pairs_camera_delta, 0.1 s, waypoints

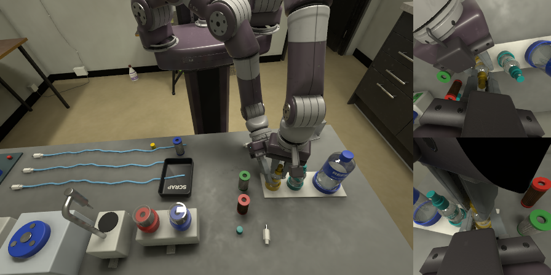R 212 123 592, 28 95 -13, -95 26 -15, 33. L 210 92 555, 6 66 75, 94 22 -27, 21. Base. Camera 596, -7 -66 -75

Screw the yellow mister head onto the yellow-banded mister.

R: position x=+0 y=+0 z=+0 rotation rx=+0.2 ry=-0.4 rz=+0.1 grip=-10 | L: position x=+0 y=+0 z=+0 rotation rx=+0.2 ry=+0.0 rz=+0.0 grip=-21 | base forward=+0 left=-1 turn_left=+0.0
